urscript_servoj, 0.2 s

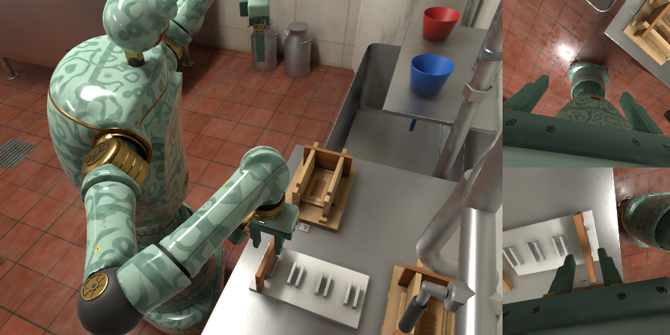R joints 130 76 -102 124 -120 123 -63, 405 -348 109, 0 -1 -100, -93 37 -1, 36. L joints 146 30 -89 101 -96 131 -151, 396 111 299, 0 0 -100, 0 -100 0, 110. Torso joints 228. Base. Camera 419 -761 758, -6 69 -72, 100 2 -6
servoj([2.2715, 1.3325, -1.7744, 2.1669, -2.0869, 2.1425, -1.0923]) # right
rq_move(172) # right
servoj([2.5448, 0.5243, -1.5528, 1.7545, -1.6763, 2.2838, -2.6433]) # left
rq_move(0) # left
set_torso([0.228])
set_base([0.000, 0.000, 0.0000])

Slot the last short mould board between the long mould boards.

servoj([2.2009, 1.3410, -1.7852, 2.1894, -2.0956, 2.0554, -1.0373]) # right
set_base([0.000, 0.000, 0.0002])
